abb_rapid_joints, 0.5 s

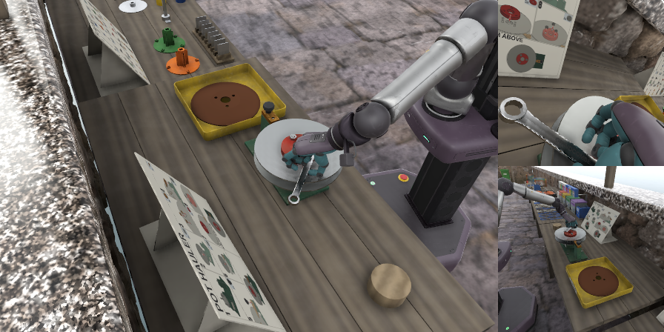R joints -46 37 -22 77 -30 51 77, 622 229 907, 6 -3 -100, 85 -52 7, 14, tips 18 27 106, 17 68 107, 6 43 74, -10 40 66, -21 39 60. Torso joints 536. Base. Camera 916 873 1674, -16 -66 -73, -98 22 1
MoveAbsJ [-46.0,36.6,-21.5,76.9,-29.5,51.4,77.4], vmax, fine, tool0;
g_MoveTo 13.9;
Set_thumb [17.7,26.8,106.1];
Set_index [17.3,68.0,107.5];
Set_middle [6.4,43.3,74.0];
Set_ring [-9.7,40.2,65.9];
Set_little [-21.4,39.0,59.5];
Set_torso [536.2];
Set_base [0.0,0.0,0.0];

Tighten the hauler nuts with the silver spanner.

MoveAbsJ [-46.0,36.4,-21.6,77.4,-29.6,51.1,77.4], vmax, fine, tool0;
g_MoveTo 12.3;
Set_thumb [17.6,29.2,106.1];
Set_index [17.3,65.5,107.4];
Set_middle [6.4,43.7,73.5];
Set_ring [-9.8,40.5,65.6];
Set_little [-20.8,39.1,58.7];
Set_base [0.1,0.0,0.0];
